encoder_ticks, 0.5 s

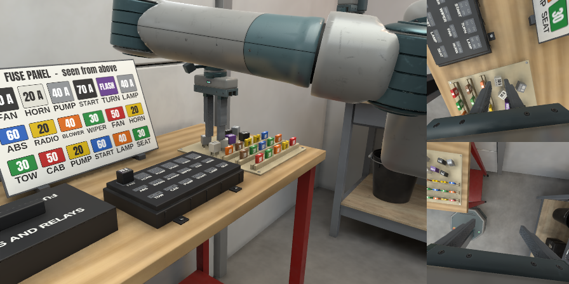R joints -4 119 24 116 -56 92 -145, 412 -440 1155, 0 0 -100, 0 -100 0, 128. L joints 98 21 -98 100 -83 84 -17, 583 42 930, 0 0 -100, 100 -9 0, 36. Torso joints 651. Base. Camera -34 766 1212, 62 -72 -31, -76 -65 1
1998,3402,2325,3373,1413,3100,395,128,3167,2291,936,3187,1101,3003,1850,36,651,0,0,2048

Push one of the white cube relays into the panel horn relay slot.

1998,3402,2325,3372,1414,3101,394,128,3150,2287,913,3185,1080,2975,1851,36,650,0,0,2048
